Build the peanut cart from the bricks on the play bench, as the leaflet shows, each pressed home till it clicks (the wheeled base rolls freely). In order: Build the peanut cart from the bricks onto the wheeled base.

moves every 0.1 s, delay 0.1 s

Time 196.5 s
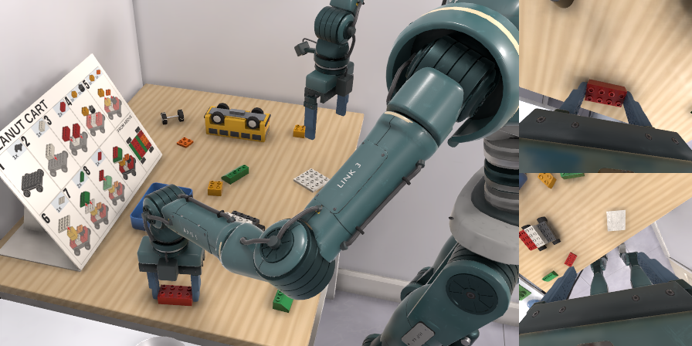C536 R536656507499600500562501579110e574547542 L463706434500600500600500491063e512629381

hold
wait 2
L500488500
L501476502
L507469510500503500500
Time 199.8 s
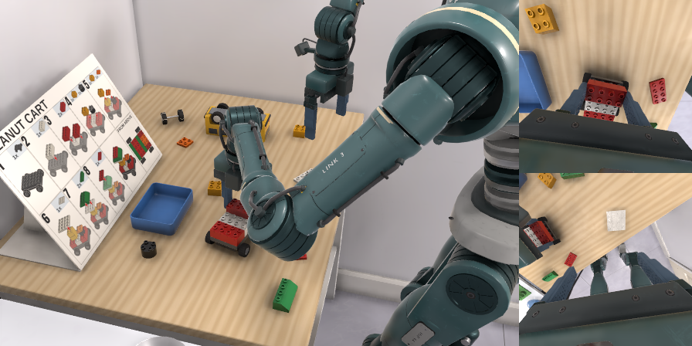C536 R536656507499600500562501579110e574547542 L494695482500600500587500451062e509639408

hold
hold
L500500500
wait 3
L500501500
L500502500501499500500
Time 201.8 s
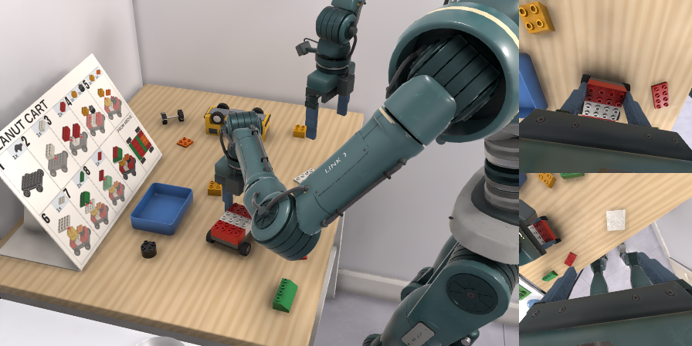C536 R536656507499600500562501579110e574547542 L494698483500600500587500451062e510640409

hold
L498516497500500500500
hold
hold
L499511498
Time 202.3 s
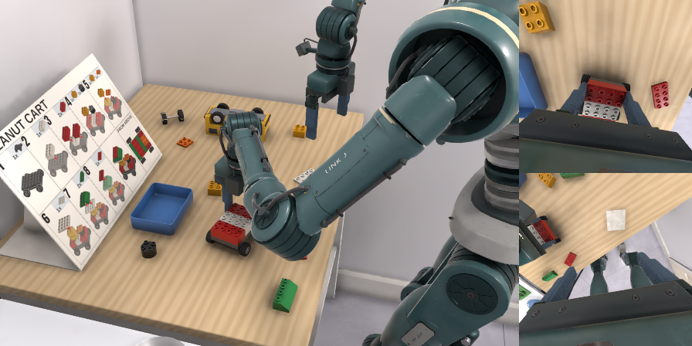C536 R536656507499600500562501579110e574547542 L494698483500600500587500451062e510640409

L499506499
L500503500
L500501500500500500514
hold
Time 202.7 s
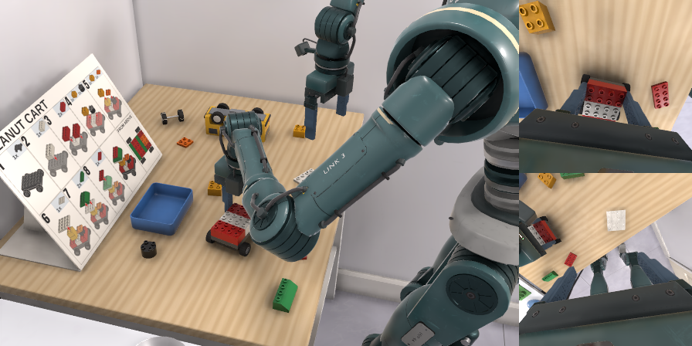C536 R536656507499600500562501579110e574547542 L494698483500600500587500451062e510640409

hold
hold
hold
hold
L500487500
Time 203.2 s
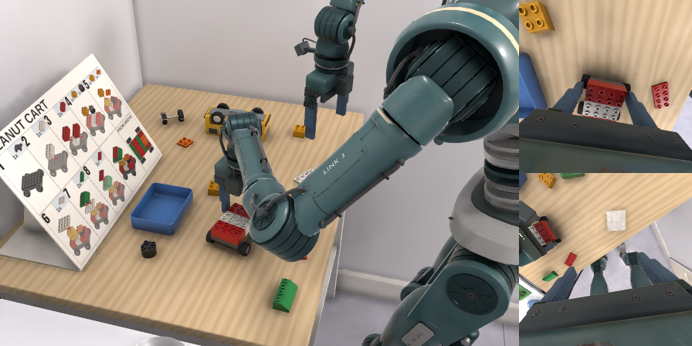C536 R536656507499600500562501579110e574547542 L494698483500600500587500451076e510640409

L499474501500500500479
L495465508500497500500
L492466517500494500500
L485479531500489500500
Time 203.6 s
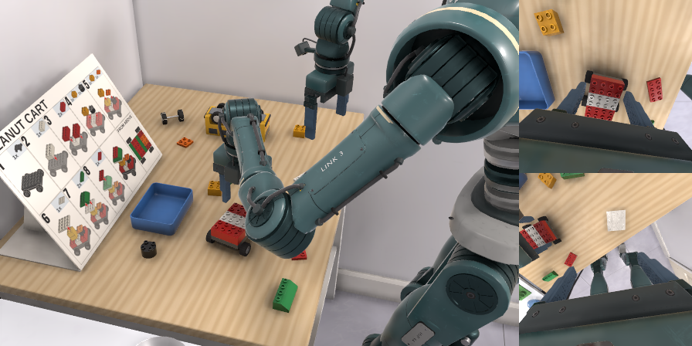C536 R536656507499600500562501579110e574547542 L493689484500600500588500453064e508638410

L479498542500485500500
L476506548500483500500
L476508548500483500500
L478512544500484500500
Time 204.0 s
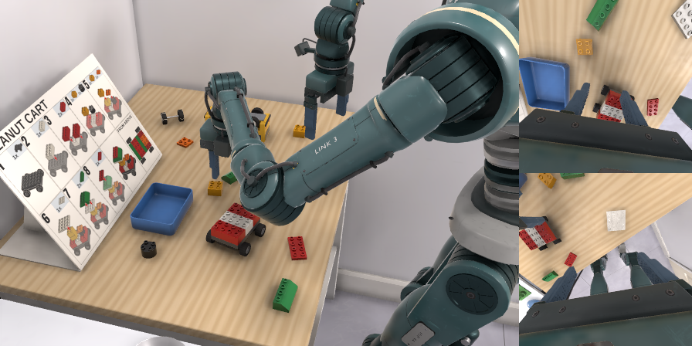C536 R536656507499600500562501579110e574547542 L485685500500600500596500471055e506636428

L481517538500486501500
L488522523500492501500
L495524509500497501500
L499522501
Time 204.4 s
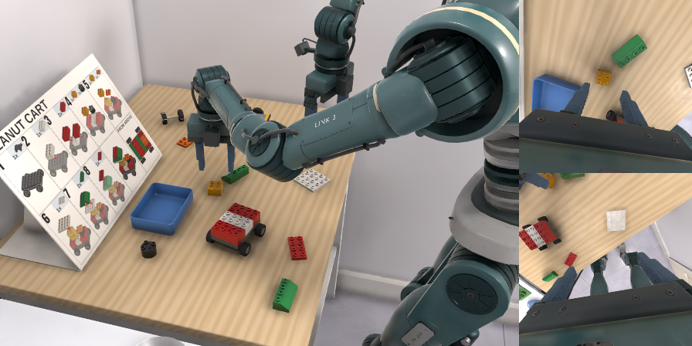C536 R536656507499600500562501579110e574547542 L478691515501600499599499489055e509631447

L500516499
hold
L500503500
hold
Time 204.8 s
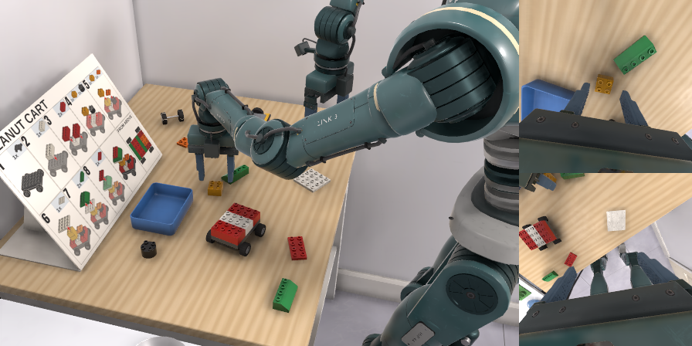C536 R536656507499600500562501579110e574547542 L477698515500600500600500490055e510632449

hold
hold
L499510500
L497518500
L498518501501501500500
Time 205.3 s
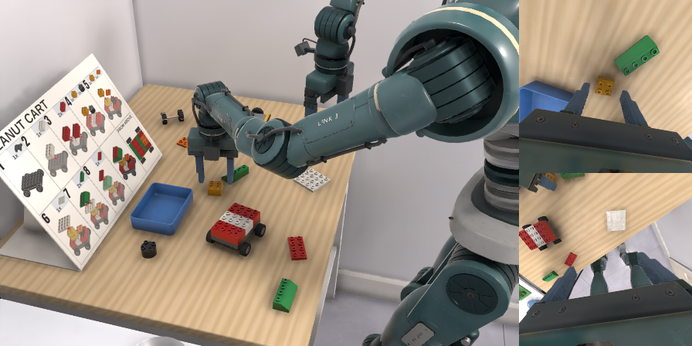C536 R536656507499600500562501579110e574547542 L477701515500600500599500490055e511632449

L499513501
hold
L500502500
hold
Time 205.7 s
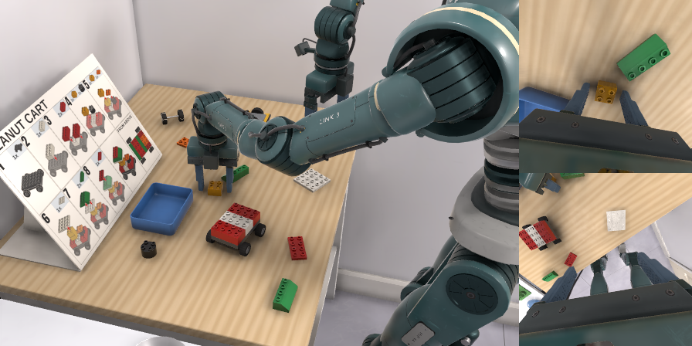C536 R536656507499600500562501579110e574547542 L477705516500600501599500489055e512633451

L500500500500500500463
hold
hold
hold
hold
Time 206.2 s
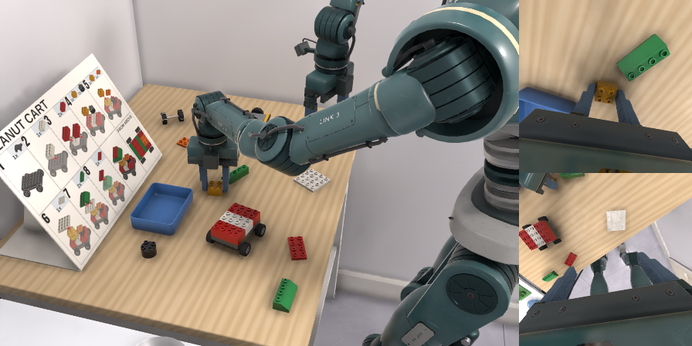C536 R536656507499600500562501579110e574547542 L477705516500600501599500489033e512633451

hold
hold
hold
L500489500
L500477498
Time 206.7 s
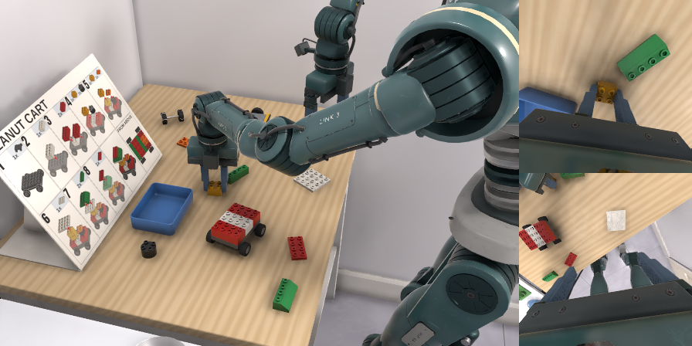C536 R536656507499600500562501579110e574547542 L477705516500600500599500489030e512633451

L502469489500503500500
L506468478499506500500
L509472465499509500500
L511480457499511499500
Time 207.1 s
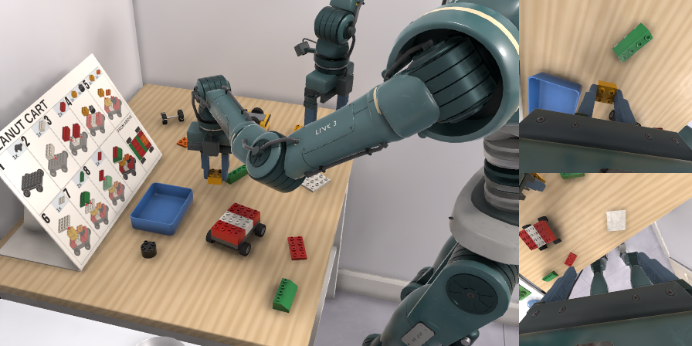C536 R536656507499600500562501579110e574547542 L478692509499600500599501483030e509634442

L512484453500512499500
L512484453500513499500
L513484453499513499500
L512486454499513500500
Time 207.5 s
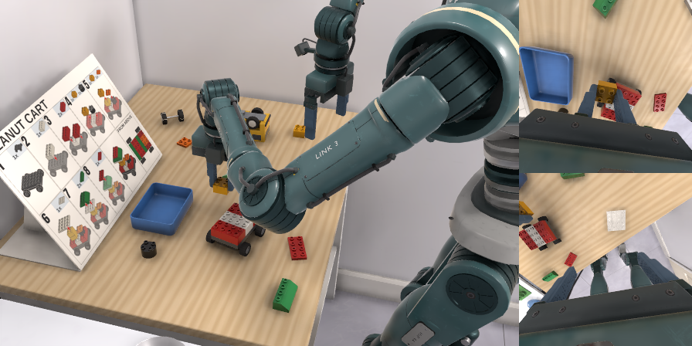C536 R536656507499600500562501579110e574547542 L483684490500600501594501466030e506637420

L511493457499512500500
L510502463499510499500
L506512478500506499500
L502518492
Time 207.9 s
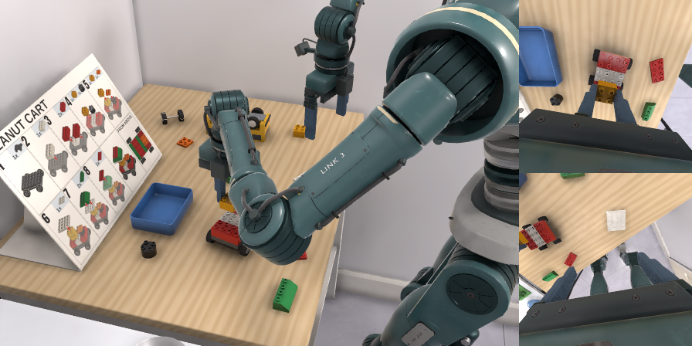C536 R536656507499600500562501579110e574547542 L488682473500600500588500452030e506635402

L500518499
L500514500
L500507500
L500502500
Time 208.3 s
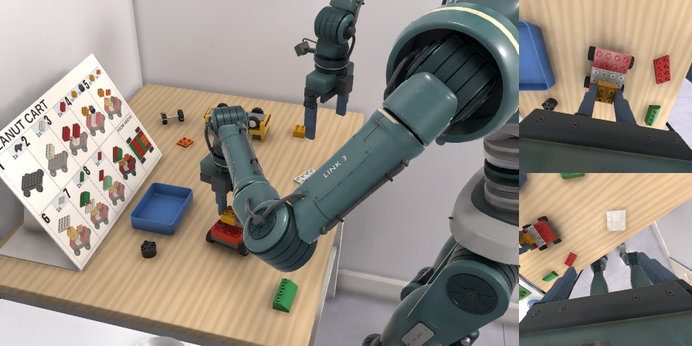C536 R536656507499600500562501579110e574547542 L488689472500600500587500451030e508636399

hold
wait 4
L500503500
L500505501499500500500
L500505501
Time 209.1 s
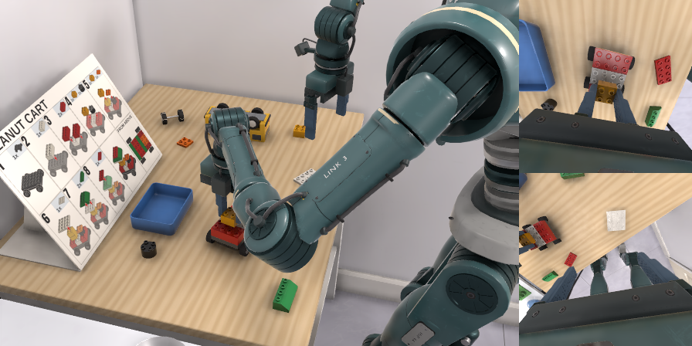C536 R536656507499600500562501579110e574547542 L488690472500600500587500451030e508636399

hold
hold
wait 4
L501500499
L501501499501500500500
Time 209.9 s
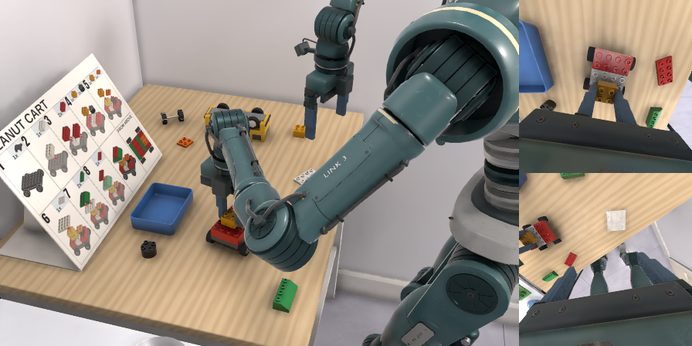C536 R536656507499600500562501579110e574547542 L488691472500600499587500451030e508637400

hold
L500501500
L500502500
L500503500
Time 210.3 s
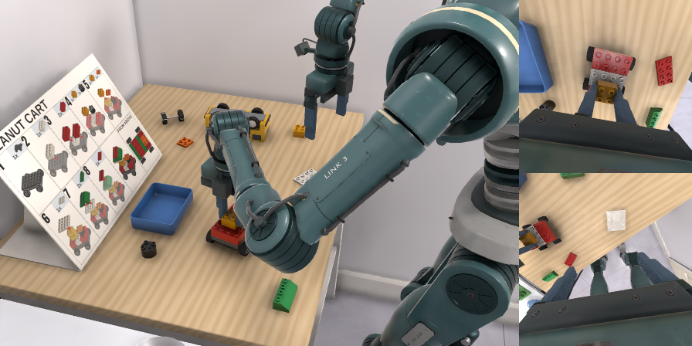C536 R536656507499600500562501579110e574547542 L488691472500600500587500451030e509637399

L500504500
L500507500
L500509500
L500510499
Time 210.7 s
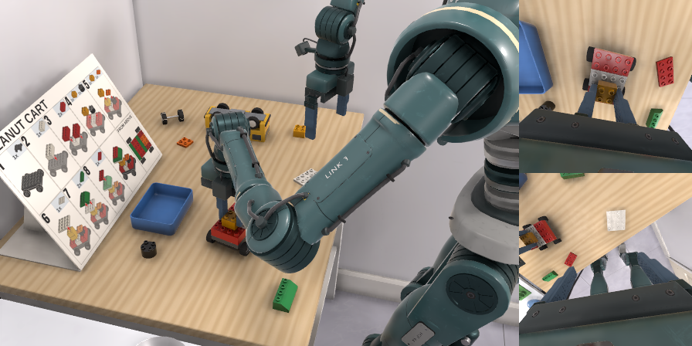C536 R536656507499600500562501579110e574547542 L488692472500600500587500451030e509637400

L500510499499500501500
L500512499
L499512498500500500500
L499512498500500499500
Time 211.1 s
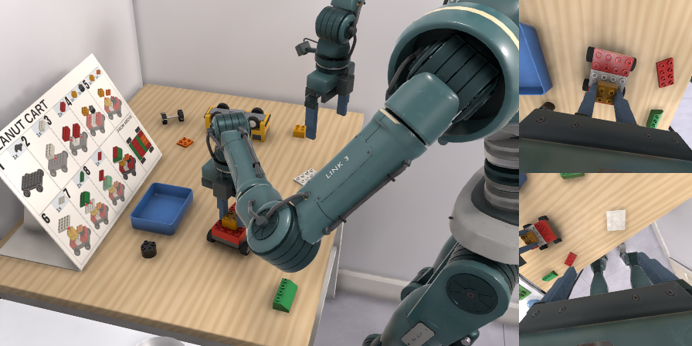C536 R536656507499600500562501579110e574547542 L488692473500600501587500451030e509637400

hold
L500512499500500500500
hold
hold
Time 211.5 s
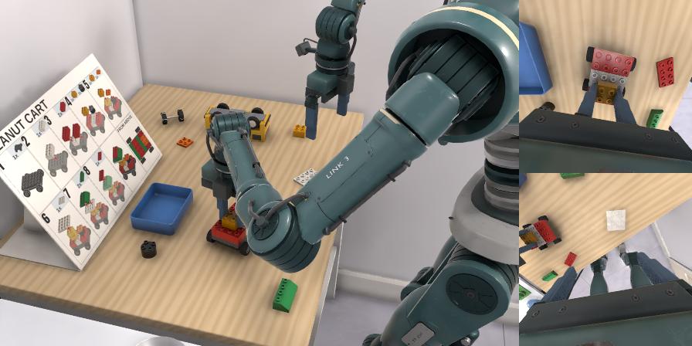C536 R536656507499600500562501579110e574547542 L488692472500600501587500451030e509637400

hold
L499508499
L500504499
L500502500
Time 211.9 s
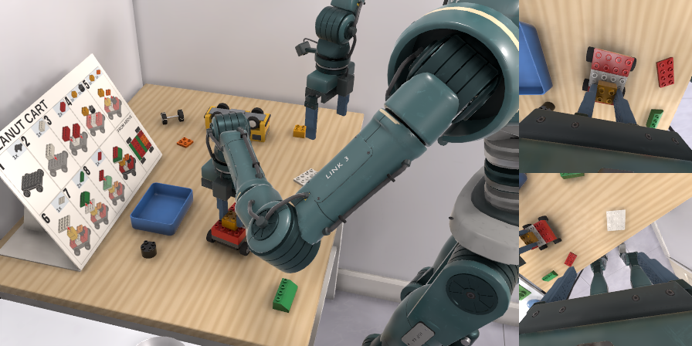C536 R536656507499600500562501579110e574547542 L488692472500600501587500451030e509637400

L500501500500500500514
hold
hold
hold
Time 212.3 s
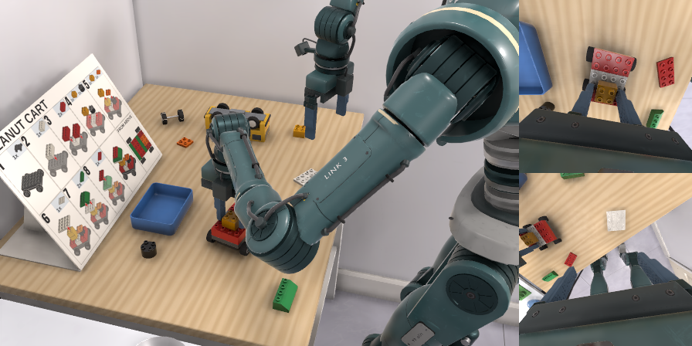C536 R536656507499600500562501579110e574547542 L488693472500600501587500451044e509637400

hold
hold
L500488500
L499476500500500500511
L492468499500498500500
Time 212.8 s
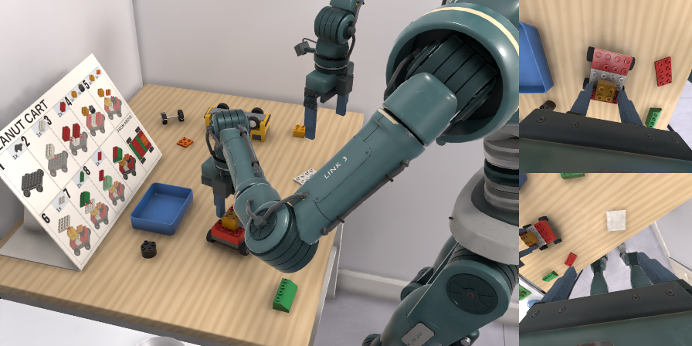C536 R536656507499600500562501579110e574547542 L488689472500600501587500451044e509637400

L483468497500496500500
L468482494500494500500
L457501491500491500500
L451510490500490500500
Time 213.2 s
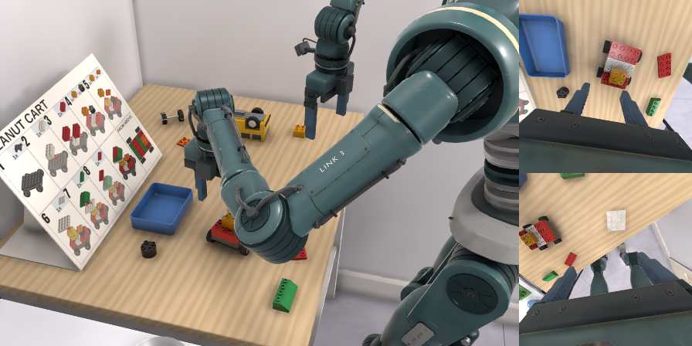C536 R536656507499600500562501579110e574547542 L478680471500600501590500457055e505632400

L451511490500490500500
L451510491500490500500
L452512491500490500500
L458517492500491501500
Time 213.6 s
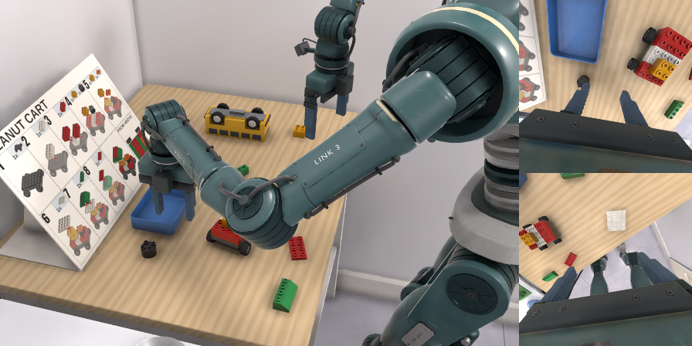C536 R536656507499600500562501579110e574547542 L458684467501600501596499471055e502630404

L466522493499493501500
L481523496
L494522500
L499519500500500501500
